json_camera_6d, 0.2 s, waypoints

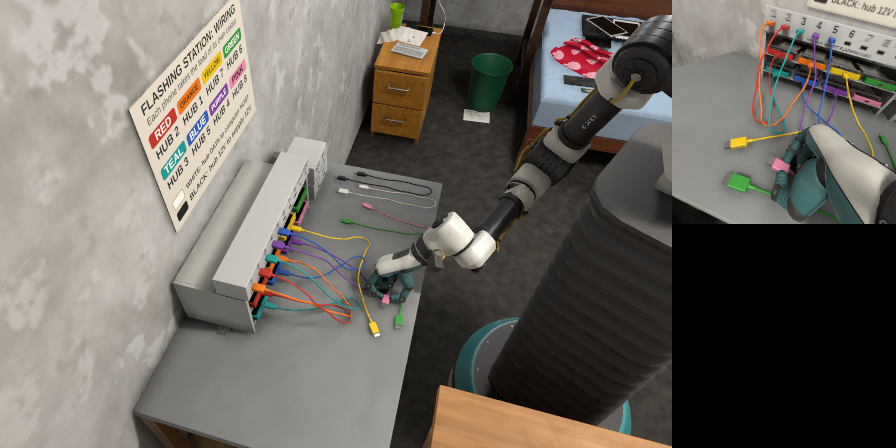R 115 176 1126, -12 89 44, -96 -21 18, 5, tips 19 33 106, 18 59 108, 6 46 62, -10 43 55, -23 42 50. Base. Camera 1768, 0 -65 -76
{"arm": {"position": [0.115, 0.176, 1.126], "rotation": [-0.251, 0.406, -0.879, -0.961, -0.212, 0.176], "gripper": 0.005, "thumb": [0.019, 0.033, 0.106], "index": [0.018, 0.059, 0.108], "middle": [0.006, 0.046, 0.062], "ring": [-0.010, 0.043, 0.055], "little": [-0.023, 0.042, 0.050]}, "base": [0.000, 0.000, 0.000]}

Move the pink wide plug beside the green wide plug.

{"arm": {"position": [0.114, 0.175, 1.126], "rotation": [-0.251, 0.406, -0.879, -0.961, -0.212, 0.177], "gripper": 0.000, "thumb": [0.019, 0.039, 0.103], "index": [0.019, 0.052, 0.105], "middle": [0.006, 0.045, 0.062], "ring": [-0.010, 0.043, 0.055], "little": [-0.022, 0.042, 0.050]}, "base": [0.000, 0.000, 0.000]}
